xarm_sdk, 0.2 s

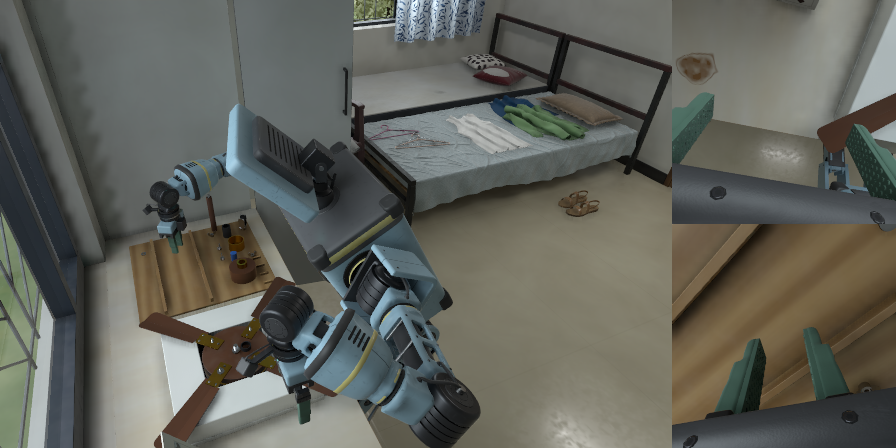R 473 -463 76, -1 1 -100, -47 -88 0, 33. L 333 400 306, 0 0 -100, 0 -100 0, 110. Base. Camera 479 947 1089, -32 -75 -58, -92 39 0
right.set_servo_cartesian([472.9, -462.6, 76.4, -179.7, 0.5, -28.3])
right.set_gripper_position(254)
left.set_servo_cartesian([333.3, 399.6, 305.5, 179.8, 0.3, 0.0])
left.set_gripper_position(850)
base.move(0.0, 0.0, 0.0)

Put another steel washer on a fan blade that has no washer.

right.set_servo_cartesian([477.1, -525.3, 66.5, -180.0, 0.4, -36.2])
left.set_servo_cartesian([333.5, 399.6, 305.4, 179.8, 0.3, 0.0])
base.move(-0.1, 0.0, 0.0)
